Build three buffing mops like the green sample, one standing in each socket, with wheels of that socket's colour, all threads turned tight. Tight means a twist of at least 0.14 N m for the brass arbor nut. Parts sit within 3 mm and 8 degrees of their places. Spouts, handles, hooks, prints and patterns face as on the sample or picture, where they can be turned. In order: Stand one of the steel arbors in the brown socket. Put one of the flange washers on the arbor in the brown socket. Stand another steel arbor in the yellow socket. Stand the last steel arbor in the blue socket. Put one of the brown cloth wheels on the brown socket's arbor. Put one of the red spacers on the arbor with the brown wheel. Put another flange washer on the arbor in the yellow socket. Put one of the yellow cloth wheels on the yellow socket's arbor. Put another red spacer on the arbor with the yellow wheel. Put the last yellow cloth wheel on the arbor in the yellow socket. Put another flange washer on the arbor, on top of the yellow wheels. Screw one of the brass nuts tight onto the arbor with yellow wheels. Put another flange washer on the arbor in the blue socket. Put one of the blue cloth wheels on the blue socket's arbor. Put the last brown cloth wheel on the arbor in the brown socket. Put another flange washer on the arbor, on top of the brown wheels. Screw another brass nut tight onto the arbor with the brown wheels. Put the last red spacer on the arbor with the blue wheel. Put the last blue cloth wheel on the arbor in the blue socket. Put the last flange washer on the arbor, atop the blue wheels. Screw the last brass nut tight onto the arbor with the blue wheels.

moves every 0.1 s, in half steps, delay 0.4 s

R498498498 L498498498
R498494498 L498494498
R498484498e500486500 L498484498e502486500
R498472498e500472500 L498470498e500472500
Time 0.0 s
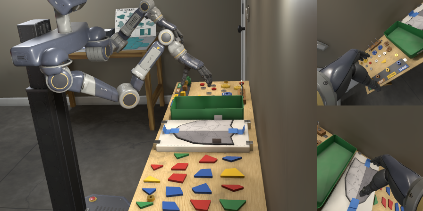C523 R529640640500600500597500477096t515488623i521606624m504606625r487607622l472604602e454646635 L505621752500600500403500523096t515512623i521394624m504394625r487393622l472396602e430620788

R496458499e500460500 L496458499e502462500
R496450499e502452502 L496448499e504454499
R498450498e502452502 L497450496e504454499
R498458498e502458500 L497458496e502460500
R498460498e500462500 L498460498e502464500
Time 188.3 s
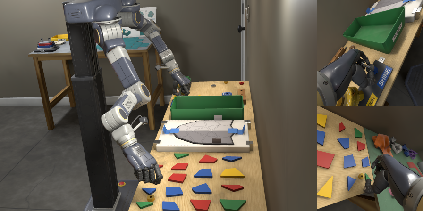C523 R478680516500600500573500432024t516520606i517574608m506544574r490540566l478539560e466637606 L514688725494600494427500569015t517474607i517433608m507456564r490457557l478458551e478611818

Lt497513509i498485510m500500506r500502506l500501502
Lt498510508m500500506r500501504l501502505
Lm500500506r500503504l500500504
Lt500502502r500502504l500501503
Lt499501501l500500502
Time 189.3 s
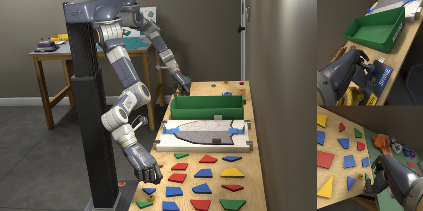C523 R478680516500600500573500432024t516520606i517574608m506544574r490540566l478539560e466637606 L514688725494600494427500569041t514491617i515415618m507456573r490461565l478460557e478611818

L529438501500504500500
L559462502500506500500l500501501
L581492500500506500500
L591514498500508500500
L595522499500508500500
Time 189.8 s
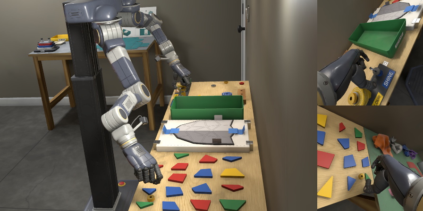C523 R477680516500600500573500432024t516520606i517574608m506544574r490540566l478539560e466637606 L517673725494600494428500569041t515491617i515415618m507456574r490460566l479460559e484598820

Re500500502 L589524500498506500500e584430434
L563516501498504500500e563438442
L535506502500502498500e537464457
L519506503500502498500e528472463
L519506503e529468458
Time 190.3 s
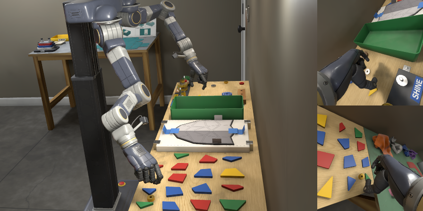C523 R478680516500600500573500432024t516520606i517574608m506544574r490540566l478539560e466637606 L540676725493600495433499574041t515491617i515415618m507456574r490460566l478461560e501585811

L523506502e538456438
L522508500500502500500e539450424
L522502498e526468442
L522502500e512494476
L523506504500502500500e508510488
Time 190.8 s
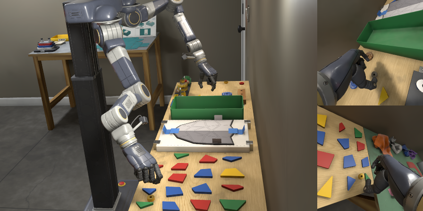C523 R478679516500600500573500432024t516520606i517574608m506544574r490540566l478539560e466637606 L550678725493600494434500575041t515491617i515415618m507456574r490460566l478461560e514572798

L529508503e508516490
L533510502500502500500e510514486
L533510500e510516486
L533508500500502500500e508518488
L541510501500504500500e511526484
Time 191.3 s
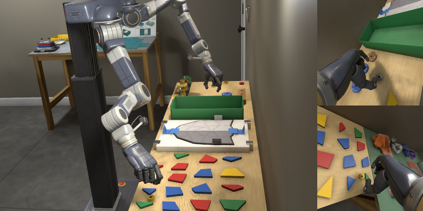C523 R478680516500600500573500432024t516520606i517574608m506544574r490540566l478539560e466637606 L557680724493600495436500577041t515491617i515415618m507456574r490460566l478461560e520566786

L559520502500506500500
L565530501
L547536500500504498500e509558484
Re500500498 L523532502e502552500
L507516505
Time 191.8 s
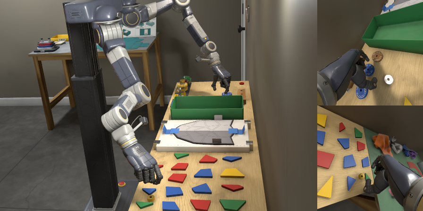C523 R478680516500600500573500432024t516520606i517574608m506544574r490540566l478539560e466637606 L568683724492600495438499579041t515491617i515415618m507456574r490460566l478461560e522571783

hold
hold
hold
hold
hold
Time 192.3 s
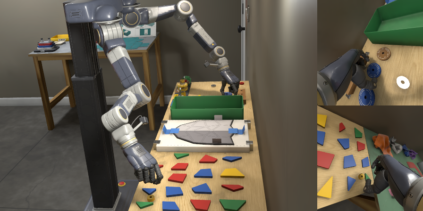C523 R478680516500600500573500432024t516520606i517574608m506544574r490540566l478539560e466637606 L577691724493600495440500580041t515491617i515415618m507456574r490460566l478461560e525582779

L500498502
hold
L498498500
L498498500
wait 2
L498506502
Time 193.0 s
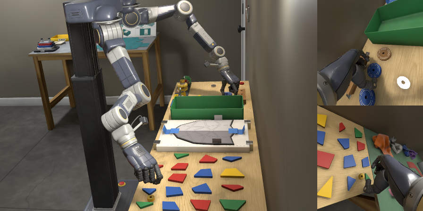C523 R478680516500600500573500432024t516520606i517574608m506544574r490540566l478539560e466637606 L578690724493600495440500580041t515491617i515415618m507456574r490460566l478461560e525582778

L498516502
L498522502e496528503
L496522501e497534505
L498516502
L498508502
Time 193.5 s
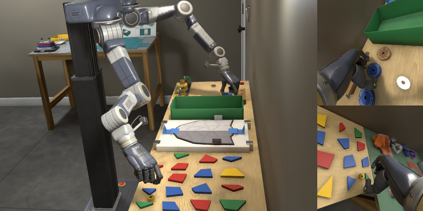C523 R478680516500600500573500432024t516520606i517574608m506544574r490540566l478539560e466637606 L578691724493600495440500580041t515491617i515415618m507456574r490460566l478461560e525583778

hold
L498500500
hold
hold
L498502502t500499498i500503496
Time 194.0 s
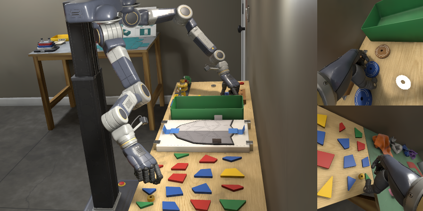C523 R478680516500600500573500432024t516520606i517574608m506544574r490540566l478539560e466637606 L578696724493600495440500580041t515491617i515415618m507456574r490460566l478461560e524589779

L498504502t500495492i500505492e497514505
L498506502e495518507
L498506502t500495493i500504494e497518505
Lt500500502i500501501
Lt500498503i501504501m500500498r500500498l500500498
Lt500496503i501506502m500500497r500500497l501500497
Lm500500497
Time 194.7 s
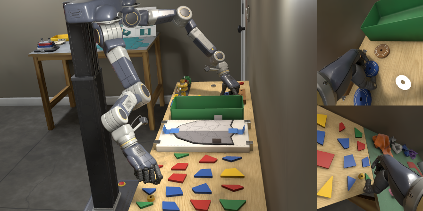C523 R478680516500600500573500432024t516520606i517574608m506544574r490540566l478539560e466637606 L578697724493600495440500580035t515487611i515419611m507456574r490460566l478461560e523591780

Lt500494499i500505499m500500497r500500497l501499497
Li500505498m500500497r500500497
Lm500500497l501499498
Lm500500497r500500497l500500498e494514509
Le491526516
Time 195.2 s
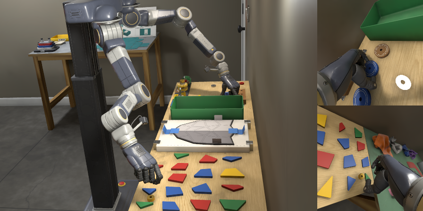C523 R478680516500600500573500432024t516520606i517574608m506544574r490540566l478539560e466637606 L578697724493600495440500580034t515487612i516421612m507456572r490460563l479461557e523592780

Lt500495499m500500497r500499497l500500498e489524516
Le488524514
Lm500500497r500499498l500499498e486526515
Le488530512
Le486530513
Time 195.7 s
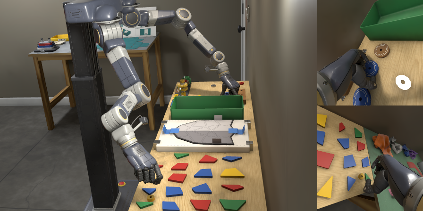C523 R478680516500600500573500432024t516520606i517574608m506544574r490540566l478539560e466637606 L578697724493600495440500580033t515486612i515421611m507456567r490460559l479460554e522594783

Lm500499499r499499499l500499499e486532511
Le482532511
Le481536509
Le483538505
Le480538504
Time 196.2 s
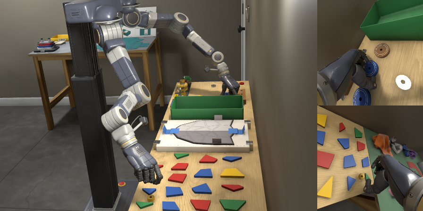C523 R478680516500600500573500432024t516520606i517574608m506544574r490540566l478539560e466637606 L578697724493600495440500580033t515487611i515421611m507456564r490459557l478459552e518601787

Le480538502
Le480540500
Le477542496
Le476542492
Le477542488
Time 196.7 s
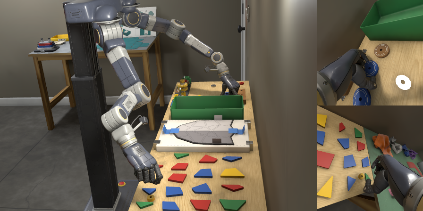C523 R478680516500600500573500432024t516520606i517574608m506544574r490540566l478539560e466637606 L578697724493600495440500580034t515487611i515421611m507455563r490458556l478458551e513610790

Le477542486
Le478540482
Le480538479
Le479536475
Le481536473
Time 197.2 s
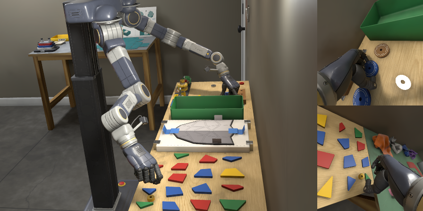C523 R478680516500600500573500432024t516520606i517574608m506544574r490540566l478539560e466637606 L578697724493600495440500580034t515487611i515421611m507455563r490458556l478458551e506621789

Le483534471
Le484530468
Le486528466
Le485526464
Le487522464
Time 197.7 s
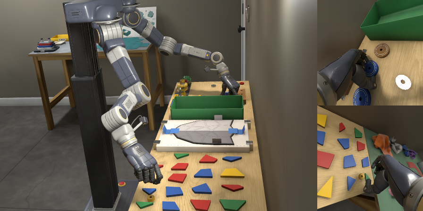C523 R478680516500600500573500432024t516520606i517574608m506544574r490540566l478539560e466637606 L578697724493600495440500580034t515486611i515421611m507455563r490458556l478458551e500632783

Le489518463
L498498502e492516465
L498488502e495510481
L496476503
L486464502500498500500
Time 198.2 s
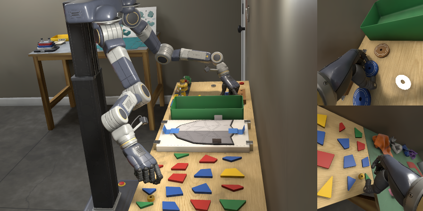C523 R478680516500600500573500432024t516520606i517574608m506544574r490540566l478539560e466637606 L577697724493600495440500580034t515486611i515421611m507455563r490458556l478458551e494641772

L472454501
L447454501498498500500
L425460503498498500500
L413462503500496500500
L409464502
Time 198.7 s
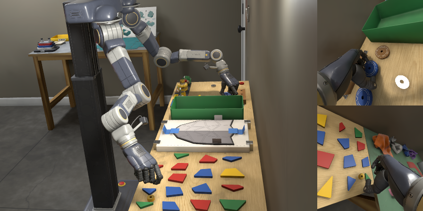C523 R478680516500600500573500432024t516520606i517574608m506544574r490540566l478539560e466637606 L575691724493600495440500580034t515486611i515421611m507455563r490458556l478458551e491644771

L407466502500498502500
L407464502500496502500
L405464503
L405466503500498502500
L407466502500496502500
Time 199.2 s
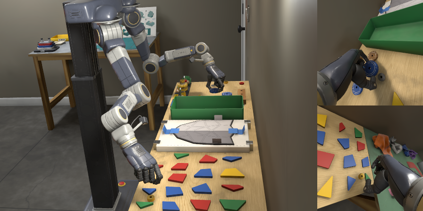C523 R477680516500600500573500432024t516520606i517574608m506544574r490540566l478539560e466637606 L557681724494600494438501578034t515486611i515421611m507455563r490458556l478458551e474651769

L409468502
L417474503500498502500
L429484503
L450504503
L470518503
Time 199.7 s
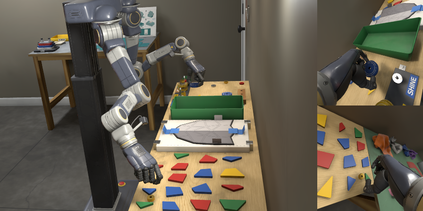C523 R478680516500600500573500432024t516520606i517574608m506544574r490540566l478539560e466637606 L531671725494600494434500576034t515486611i515421611m507455563r490458556l478458551e452656756

L486514502
hold
hold
L498500500
L496500501
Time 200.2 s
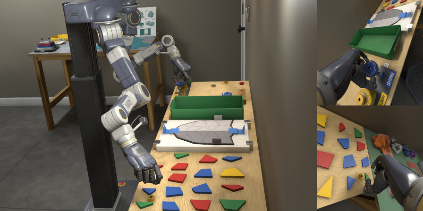C523 R477680516500600500573500432024t516520606i517574608m506544574r490540566l478539560e466637607 L515670725494600494434500575034t515486611i515421611m507455563r490458556l478458551e436653742

L496506501
L496510503
L496512503
L498510502
L498510502
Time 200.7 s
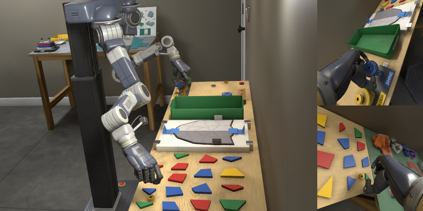C523 R478680516500600500573500432024t516520606i517574608m506544574r490540566l478539560e466637607 L514670725493600494434500575034t515486611i515421611m507455563r490458556l478458551e435653741

L498512502
hold
hold
hold
L498512502
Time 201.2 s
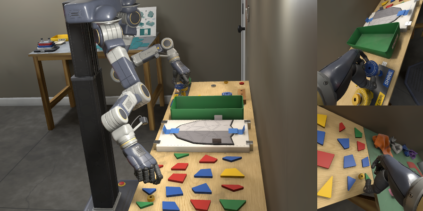C523 R478680516500600500573500432024t516520606i517574608m506544574r490540566l478539560e466637607 L514673725493600494434500575034t515486611i515421611m507455563r490458556l478458551e433652740

L498526502
L498534500
L498538500
L498532502
L498522502
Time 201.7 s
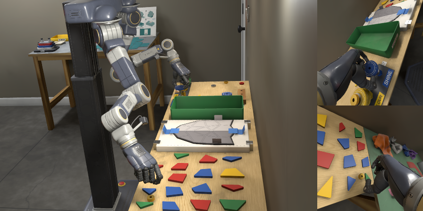C523 R478680516500600500573500432024t516520606i517574608m506544574r490540566l478539560e466637607 L514675725493600494434500575034t515486611i515421611m507455563r490458556l478458551e432651739

L498512502t501495499i500504499r500499499
hold
hold
hold
Lt500498500i500502500
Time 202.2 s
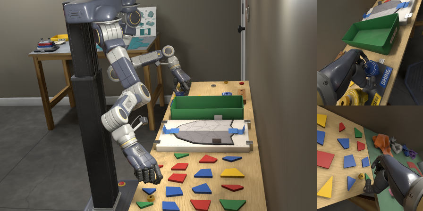C523 R478680516500600500573500432024t516520606i517574608m506544574r490540566l478539560e466637607 L514684725493600494434500575034t515487611i515421611m507455563r490458556l478458551e429650737

Lt499500500i500501500
Lt500502503i500499503
Lt500502504i500497505
Lt500503506i500497506
Lt500502504i500497504m500500501r500501501l500500501
Lt500502502m500501505r500501504l500501504
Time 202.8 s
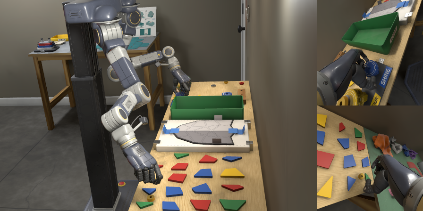C523 R478680516500600500573500432024t516520606i517574608m506544574r490540566l478539560e466637607 L514685725493600494434500575035t516487611i515420611m507455563r490457556l478458551e429650737

Li500499501m500502507r500503505l500501503
L498498502m500501507r500501506l501502505
L498494502m500500505
L498484502r500499503l501501504
L498468502r500500502l500500502
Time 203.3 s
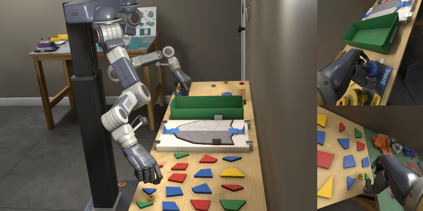C523 R478680516500600500573500432024t516520606i517574608m506544574r490540566l478539560e466637607 L514685725493600494434500575040t516491617i515415618m507456566r490458558l478459553e429650737

L500446500500498500500m500500501r500500502
L504424499m500500501l500500501
L527434493500498500500m500500502r500500502
L566472482498494500500l501500501
L591506474498492500500
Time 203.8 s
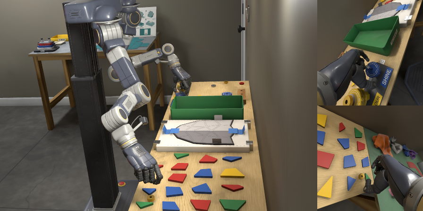C523 R478680516500600500573500432024t516520606i517574608m506544574r490540566l478539560e466637607 L514679725493600494434500575041t516491617i515415618m507457572r490459564l478461558e430650738

L598522470500492500500
L600530468500492498500
L598532468498490498500
L598532468498490498500
L598532470498492498500e593474530
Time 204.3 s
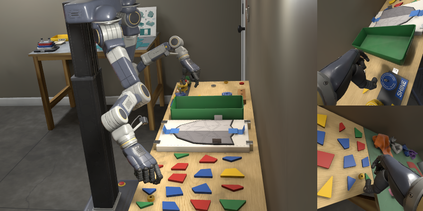C523 R478680516500600500573500432024t516520606i517574608m506544574r490540566l478539560e466637607 L530670720493600494430499571041t516491617i515415618m507457574r490459566l479461559e448656753

L596534471498492498500e587470519
L591538474500490498500
L569544479499492496500
L539548489
L514540498498498498500
